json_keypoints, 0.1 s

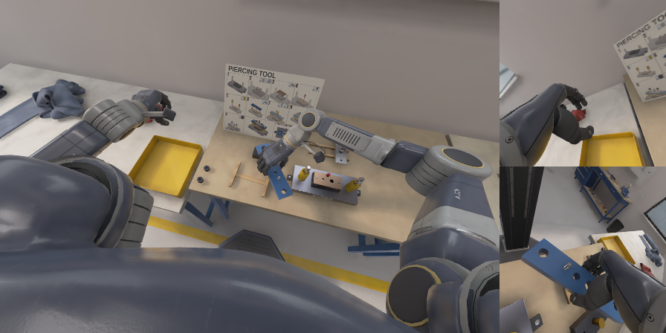R 404 2 112, 0 0 -100, -60 80 -1, 48, tips 17 15 125, 20 77 125, 4 77 126, -12 76 122, -28 75 109. L 438 398 273, 32 11 -94, -89 -30 -34, 43, tips 15 -18 124, 24 -75 126, 6 -75 126, -10 -40 66, -21 -39 59. Base. Head 14 62. Camera 98 17 693, 45 11 -88, 24 -97 0
{"right": {"points": [403.3, 2.6, 232.1, 423.9, -25.0, 112.3, 383.3, 29.0, 111.9], "thumb": [17.0, 14.6, 124.7], "index": [20.3, 77.4, 125.5], "middle": [3.5, 77.0, 125.7], "ring": [-12.3, 76.4, 121.8], "little": [-27.7, 74.8, 109.0]}, "left": {"points": [399.4, 385.2, 386.1, 410.4, 388.6, 262.6, 466.3, 407.6, 284.0], "thumb": [14.8, -17.7, 124.3], "index": [23.8, -75.5, 125.5], "middle": [6.1, -75.4, 125.6], "ring": [-9.9, -39.9, 65.7], "little": [-21.4, -38.9, 59.3]}, "base": [0.0, 0.0, 0.000], "head": [0.247, 1.082]}

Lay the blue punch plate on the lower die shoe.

{"right": {"points": [405.4, -11.7, 244.6, 417.8, -35.8, 124.7, 393.1, 10.9, 124.4], "thumb": [15.5, 56.7, 110.7], "index": [20.2, 54.0, 120.2], "middle": [4.7, 63.5, 122.2], "ring": [-11.8, 71.4, 121.1], "little": [-27.8, 72.1, 108.9]}, "left": {"points": [398.7, 385.1, 386.3, 409.8, 388.6, 262.8, 465.7, 407.6, 284.3], "thumb": [14.3, -17.0, 124.3], "ring": [-9.9, -40.3, 65.5], "little": [-20.9, -39.0, 59.1]}, "head": [0.247, 1.080]}
